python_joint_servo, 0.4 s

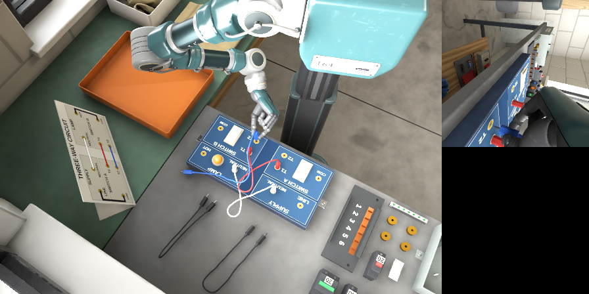R joints 3 58 -119 116 93 77 -136, 93 -152 71, 78 -24 -58, 24 97 -7, 2, tips 18 34 124, 16 56 126, 7 45 63, -10 43 55, -22 42 50. Torso joints 882. Base. Camera 634 -103 1113, -41 -13 -90, -21 98 -5
arm.servo_j([0.053, 1.017, -2.077, 2.021, 1.628, 1.344, -2.366])
arm.gripper.move(0.002)
arm.move_thumb(0.018, 0.034, 0.124)
arm.move_index(0.016, 0.056, 0.126)
arm.move_middle(0.007, 0.045, 0.063)
arm.move_ring(-0.010, 0.043, 0.055)
arm.move_little(-0.022, 0.042, 0.050)
torso.move(0.882)
base.move(0.000, 0.000, 0.000)

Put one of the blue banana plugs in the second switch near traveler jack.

arm.servo_j([0.052, 1.006, -2.072, 2.002, 1.632, 1.342, -2.356])
arm.gripper.move(0.000)
arm.move_thumb(0.019, 0.049, 0.119)
arm.move_index(0.018, 0.041, 0.120)
arm.move_ring(-0.010, 0.043, 0.056)
arm.move_little(-0.022, 0.041, 0.050)
